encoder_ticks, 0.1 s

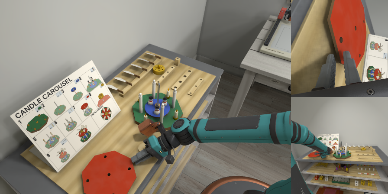R joints 1 -14 139 85 40 -22, 572 135 37, 60 63 -49, 34 35 87, 16. Base. Camera 323 521 834, 34 -63 -70, -88 -48 0
2058,1891,3632,3017,2503,1802,16,0,0,2048

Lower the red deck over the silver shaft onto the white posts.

2045,1905,3630,3039,2492,1784,16,0,0,2048
